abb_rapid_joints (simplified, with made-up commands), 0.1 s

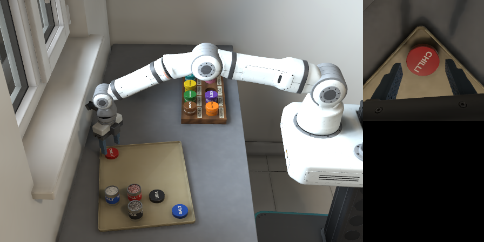R joints -1 74 45 0 61 32, 796 18 47, -1 -1 -100, -50 -87 1, 61. Torso joints 530. Base. Camera 449 1318 1196, 5 -79 -62, -100 -7 0
MoveAbsJ [-1.5,73.7,45.2,-0.3,61.4,31.7], v10, fine, tool0;
g_MoveTo 60.8;
Set_torso [529.7];
Set_base [0.0,0.0,0.0];

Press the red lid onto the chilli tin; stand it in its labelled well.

MoveAbsJ [-1.5,74.4,44.7,-0.3,61.3,33.1], v50, fine, tool0;
Set_base [0.1,0.0,0.0];
